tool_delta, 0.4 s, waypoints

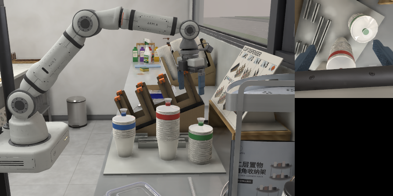R 164 297 1208, 6 100 0, 52 -3 -86, 110. Camera 573, 0 26 96, 100 1 0

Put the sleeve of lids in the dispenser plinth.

R490565573503494521501
